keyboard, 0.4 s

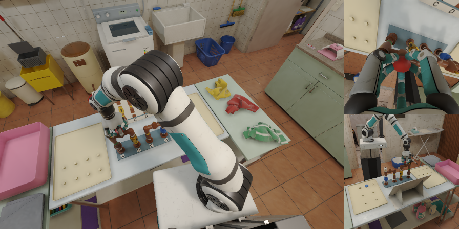R -294 722 396, 0 100 0, 97 0 -24, 35, tips 0 -24 146, 25 -8 146, 15 21 146, -16 21 146, -25 -8 146. Base. Camera 978, 0 82 57, 100 0 0

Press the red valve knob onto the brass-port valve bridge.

> a1 r3 x15 index 1 0 2 ring 0 1 0
